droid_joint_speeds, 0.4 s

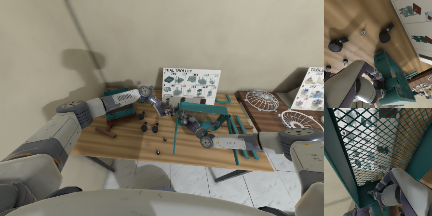R joints 62 41 -118 92 -81 -50 -71, 561 -81 145, 36 82 44, 81 -4 -59, 0, tips 14 41 124, 17 52 125, 6 45 63, -10 43 55, -22 42 50. L joints 65 27 -85 71 125 -55 110, 569 -39 157, -9 -100 0, 14 -1 99, 14, tips 15 -27 125, 25 -56 126, 6 -55 125, -10 -42 57, -22 -41 52. Torso joints 690. Base. Head 5 49. Camera 127 6 678, 65 5 -76, 8 -100 0

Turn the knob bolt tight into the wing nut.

[0.00, 0.00, 0.00, 0.00, 0.00, 0.00, 0.00, 1.00, 0.004, 0.012, -0.009, 0.004, -0.012, -0.010, 0.000, 0.000, 0.000, 0.000, 0.000, 0.000, 0.000, 0.000, 0.000, -0.39, 0.28, 0.15, 0.60, -0.76, 1.26, -0.94, 1.00, 0.000, 0.000, 0.000, -0.002, 0.005, -0.003, -0.002, 0.003, -0.002, 0.000, -0.003, -0.002, 0.000, 0.000, 0.000, -0.001, 0.000, 0.000, 0.000, 0.00, 0.00]
